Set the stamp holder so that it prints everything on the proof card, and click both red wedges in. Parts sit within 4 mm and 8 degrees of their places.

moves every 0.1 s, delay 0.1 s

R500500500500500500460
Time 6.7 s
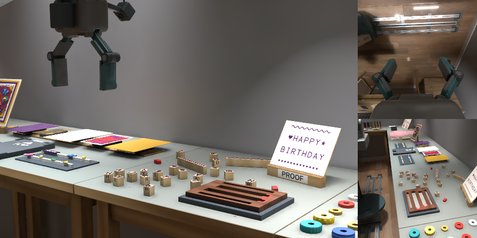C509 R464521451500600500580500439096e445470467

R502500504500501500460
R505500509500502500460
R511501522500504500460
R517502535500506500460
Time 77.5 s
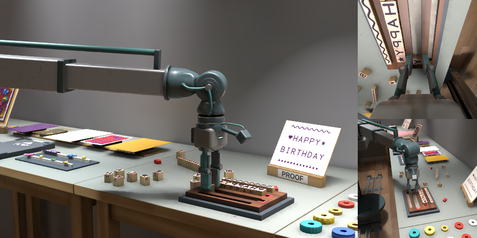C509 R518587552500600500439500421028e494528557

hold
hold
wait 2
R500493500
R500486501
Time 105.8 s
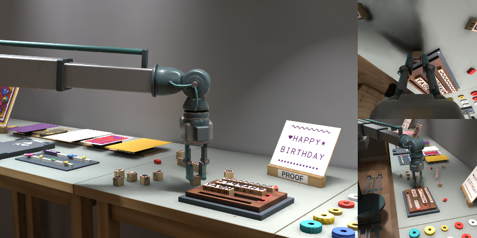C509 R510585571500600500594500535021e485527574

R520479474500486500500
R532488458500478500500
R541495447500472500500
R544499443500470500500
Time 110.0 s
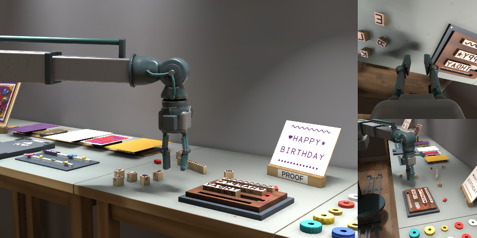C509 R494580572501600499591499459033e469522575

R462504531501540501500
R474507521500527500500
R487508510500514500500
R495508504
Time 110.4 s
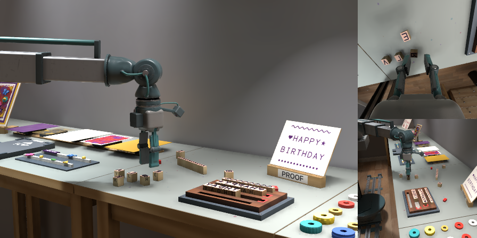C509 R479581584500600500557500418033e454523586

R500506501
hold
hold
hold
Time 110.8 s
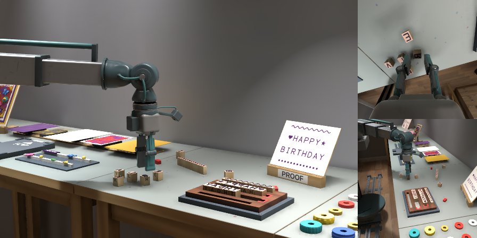C509 R478583585500600500553500415033e453525587

R500506500500501500500
R500512500500502500500
R500516500
R500516500
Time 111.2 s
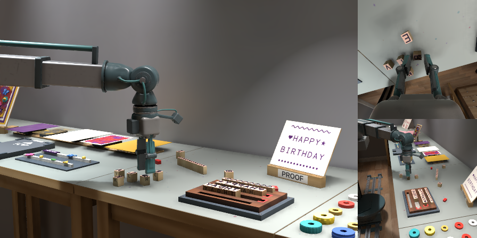C509 R478586585500600500552500415033e453526587

R500512500
R500508500500500500481
hold
hold
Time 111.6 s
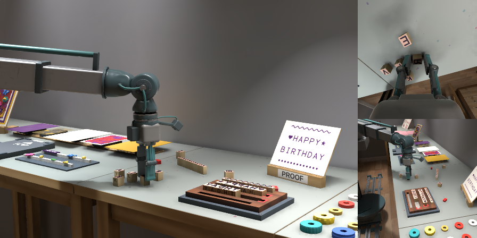C509 R478590585500600500552500414029e453530586

hold
hold
hold
R500499500
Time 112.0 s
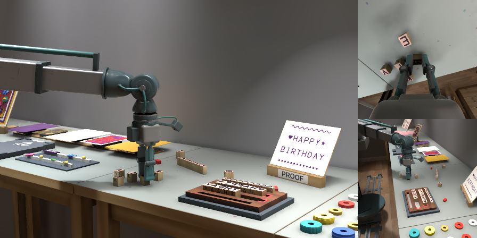C509 R478590585500600500552500414021e453531587

R500493500500500500490
R501485500
R502475499
R504470497500502500500
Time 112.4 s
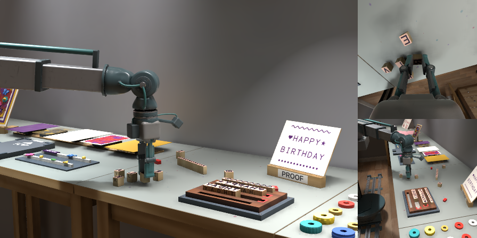C509 R478587585500600500552500414021e453529586

R512472490500507500500
R523479481500514500500
R537488470500522500500
R548495461500528500500
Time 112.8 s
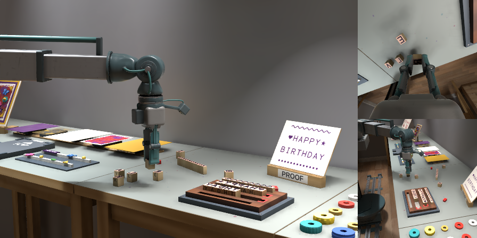C509 R483578581500600500542500409021e456521584

R556499455500532500500
R559500452500534500500
R560500451500535500500
R560500451500535500500
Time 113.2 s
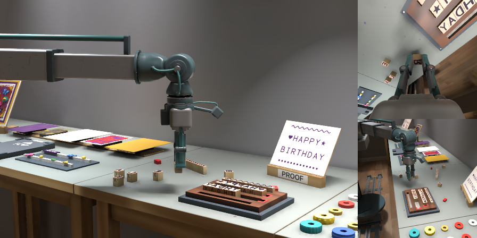C509 R502577565500600500504500400021e475520571

R560500452500535500500
R559500453499535499500
R554500456499533499500
R547502461499529499500
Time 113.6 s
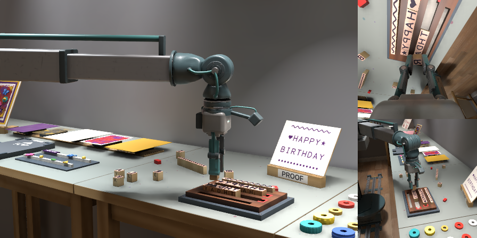C509 R524577548500600500462500407021e497520555

R535506471500521500500
R524510481500514500500
R512512490500507500500
R505511496
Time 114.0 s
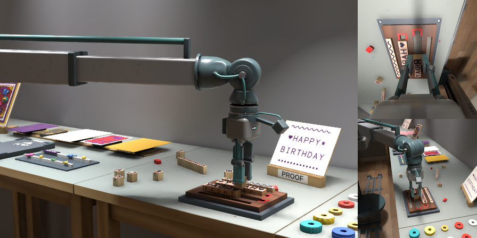C509 R536579539500600500440500420021e511521545

R501508499
R500505500
hold
hold
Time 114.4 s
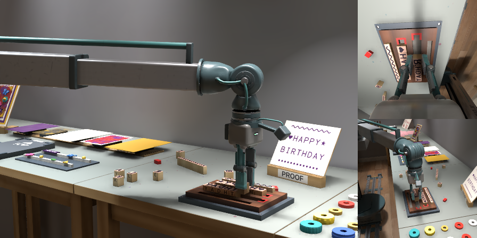C509 R537582538500600500439500421021e512524544

hold
R499501501
R498502501
R498504502
R498505501
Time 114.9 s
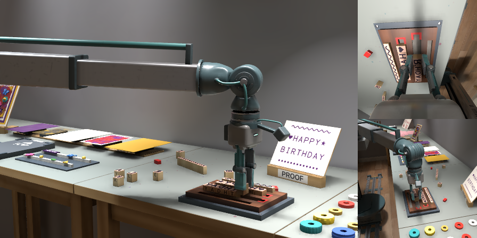C509 R536582538500600500439500421021e512525544

R499507501
R499507500
R500507500
R500507500
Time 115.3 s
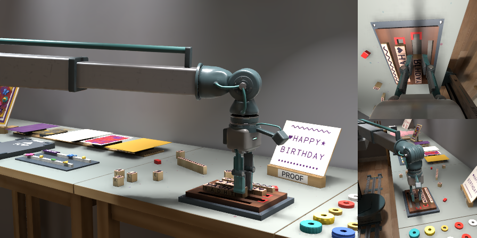C509 R536585539500600500439500421021e512527544

R500506500500500500510
R500504500500500500505
R500502500
hold
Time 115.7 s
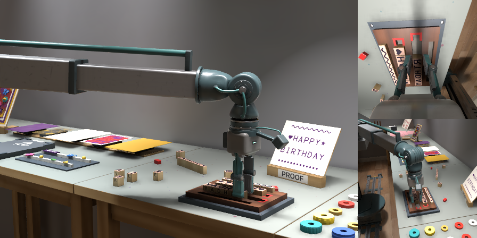C509 R536587539500600500439500421031e512528544

hold
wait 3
R500498500
R500491500e499491500
R500482500e499482500
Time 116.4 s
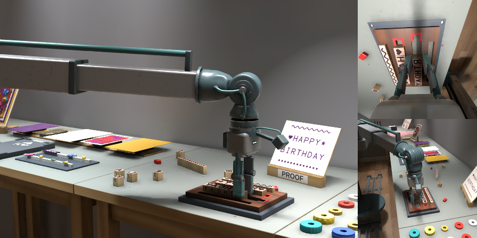C509 R536586539500600500439500421026e512528544

R500473500e499473500
R500471500e499471500
R500471500e499471500
R500475500e499475500
